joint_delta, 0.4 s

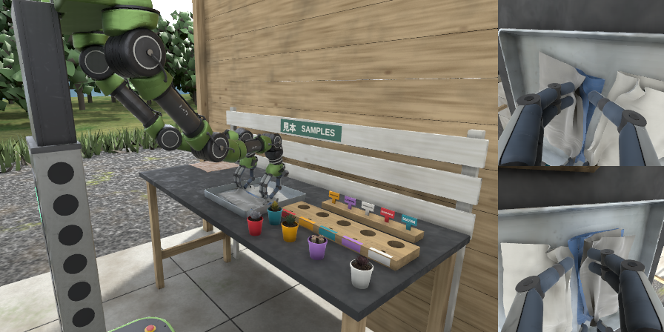R joints -13 36 55 -4 -71 -166, 654 -85 845, -33 1 -94, -94 0 33, 20, tips 0 -19 145, 12 17 146, -12 18 146. L joints -12 33 60 -5 -73 -167, 643 97 846, -34 0 -94, 94 0 -34, 20, tips 0 19 145, 12 -18 146, -12 -18 146. Torso joints 654. Base. Camera -202 -1112 1320, 57 78 -25, 81 -59 -1

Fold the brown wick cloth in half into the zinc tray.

R496466623488456499502t500498500i500503500m500502500 L496473608489464499502t500503500i500498500m500497500
